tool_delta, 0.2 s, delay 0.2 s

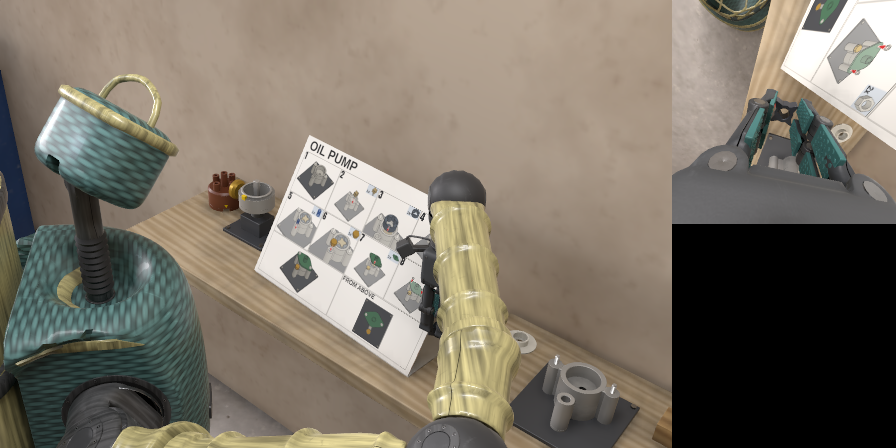R 201 830 993, 1 100 1, 59 -1 81, 29. Camera 975, 2 55 84, 100 -3 0

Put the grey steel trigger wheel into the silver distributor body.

R603499450501500556471
